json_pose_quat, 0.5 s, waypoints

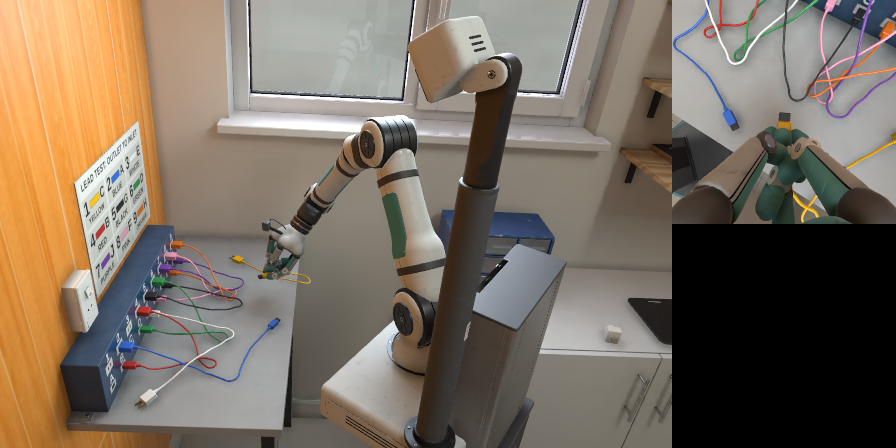R 581 -79 101, 24 56 -79, 32 -82 -48, 15, tips 0 24 108, -23 9 81, 8 11 144, 4 -8 129, -11 -8 144. Base. Camera -285 824 944, 51 -71 -48, -80 -60 5
{"arm": {"position": [0.581, -0.079, 0.101], "rotation": [0.279, -0.938, -0.120, -0.166], "gripper": 0.015, "thumb": [0.000, 0.024, 0.108], "index": [-0.023, 0.009, 0.081], "middle": [0.008, 0.011, 0.144], "ring": [0.004, -0.008, 0.129], "little": [-0.011, -0.008, 0.144]}, "base": [0.000, 0.000, 0.000]}

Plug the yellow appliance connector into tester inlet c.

{"arm": {"position": [0.519, 0.014, 0.114], "rotation": [0.278, -0.936, -0.150, -0.155], "gripper": 0.018, "thumb": [0.000, 0.028, 0.100], "index": [-0.020, 0.007, 0.094], "middle": [-0.007, -0.004, 0.130], "ring": [0.008, -0.012, 0.123], "little": [0.006, 0.004, 0.130]}}
